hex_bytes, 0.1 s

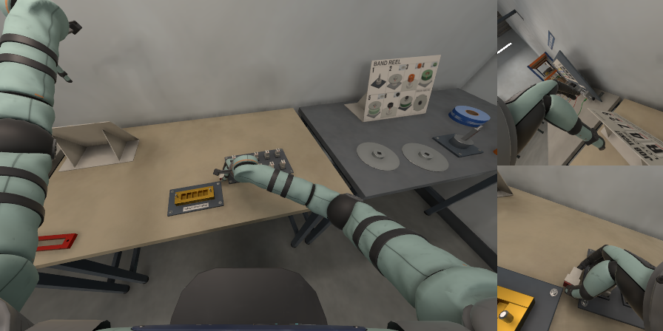R -102 547 403, -46 89 -3, -3 2 100, 19, tips 13 16 104, 13 60 105, 5 37 59. L -577 199 508, -29 94 19, 95 31 -6, 81, tips 13 10 103, 18 -89 104, 3 -89 105. Base. Head 0 47. Camera 1429, 0 77 64, 100 0 0

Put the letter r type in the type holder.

8747FC721800800800F25800800800800800800800800800800800800800800800000800800800800800800800800800800800800800800
